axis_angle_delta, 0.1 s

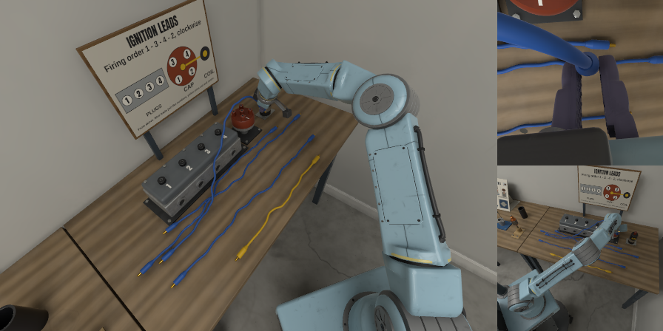R 780 37 165, 44 4 -90, 66 -69 29, 14. Base. Camera 123 258 711, 60 -13 -79, -29 -95 -6

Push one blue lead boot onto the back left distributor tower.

position: 0.5 2.0 0.5; rotation: 0.73 -0.30 -0.62 8.9; gripper: 0.0
base: 0.0 0.0 0.0
